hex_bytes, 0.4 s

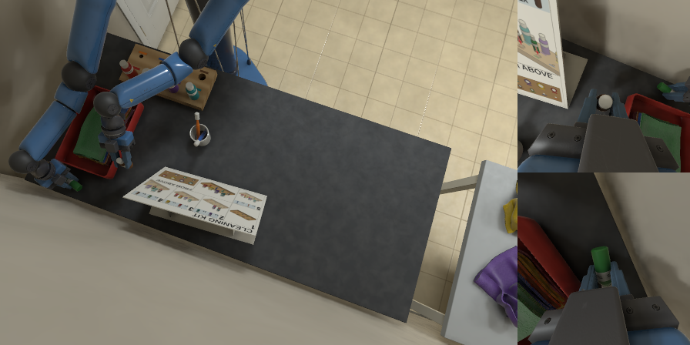R -726 1156 170, 7 99 -14, -59 -7 -80, 27. L -472 1029 216, -9 77 -64, -99 0 13, 27. Base. Camera 1188, 0 98 18, 100 0 0

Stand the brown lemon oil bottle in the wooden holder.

8077AF7987FB7FE81BFC5800800800800800800FFF800800800
